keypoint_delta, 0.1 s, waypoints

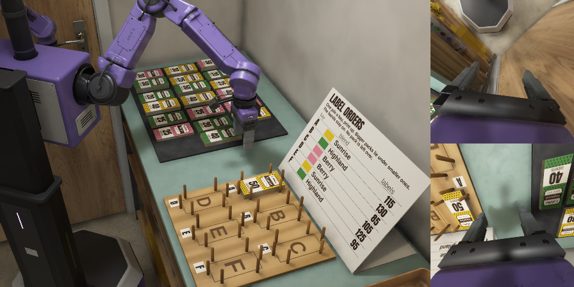R 84 867 1135, 1 100 -1, -33 1 94, 69. L -593 896 1531, 0 100 0, -84 0 55, 94. Base. Camera 1831, 0 62 79, 100 0 0

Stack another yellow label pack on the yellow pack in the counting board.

R451500608499501504497499504 L498500500501500499501500500 B501500500
